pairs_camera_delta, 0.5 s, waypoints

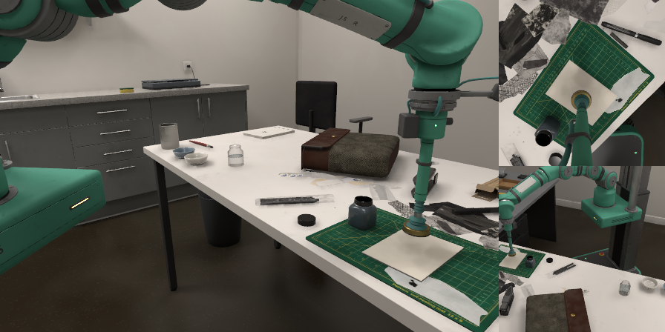R 289 108 568, 3 96 29, -12 29 -95, 0. Camera 326, -3 -96 -29

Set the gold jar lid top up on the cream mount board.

position x=+1 y=+32 z=+10 rotation rx=-0.1 ry=+0.0 rz=-0.1
